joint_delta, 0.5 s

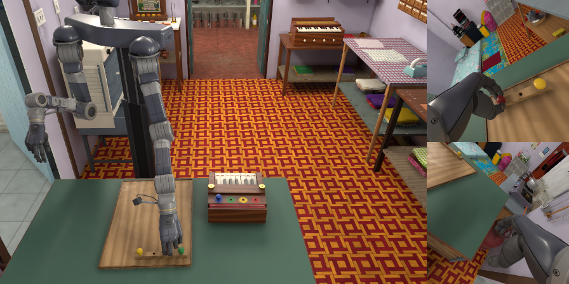R joints -34 10 32 114 12 -89 -26, 440 -118 998, 0 0 -100, 86 50 0, 64, tips 15 7 125, 24 86 125, 6 86 125, -10 40 66, -22 39 59. L joints 44 46 -17 37 11 -45 2, 579 571 877, 0 -1 -100, -82 -57 0, 13, tips 16 -32 124, 24 -61 125, 7 -60 126, -10 -40 63, -21 -39 57. Torso joints 709. Base. Camera 1244 1050 1890, -75 -34 -56, -41 91 0

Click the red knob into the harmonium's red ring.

R500500500501500500500501t500500500i500500500m500500500r500500500l500500500 L538494479621500390520487t501484494i499507498m499509496r500499494l500500496 B500500500
